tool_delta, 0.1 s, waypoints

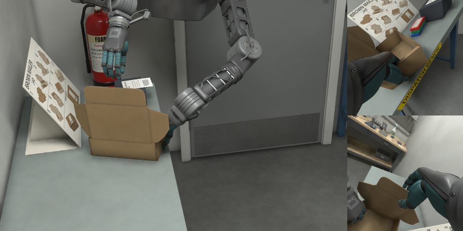R -210 765 1577, -4 99 -15, -22 -15 -96, 39, tips 15 20 124, 21 74 126, 4 74 125, -12 75 121. L -91 1058 1591, 0 100 1, 94 1 -35, 3, tips 15 -48 123, 21 -67 125, 4 -65 122, -12 -64 121. Base. Camera 1897, -3 51 86, 100 5 0

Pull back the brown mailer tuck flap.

R499531542498500501501t500500500i500501499m500500500r500500500 L501500503500500500497t500472484i499522492m500511495r500503499 B500500500
